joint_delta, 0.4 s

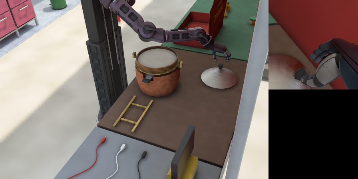R joints 51 11 -53 55 27 -42 23, 671 -24 132, 18 6 -98, 94 29 18, 41, tips 13 13 104, 17 66 105, 4 66 105, -10 67 102, -23 68 91. Torso joints 789. Base. Camera 958 -1359 1015, -42 65 -63, 87 48 -9

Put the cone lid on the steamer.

R498497499491495509501499t500500500i500500500m500500500r500500500l500500500 B500500500
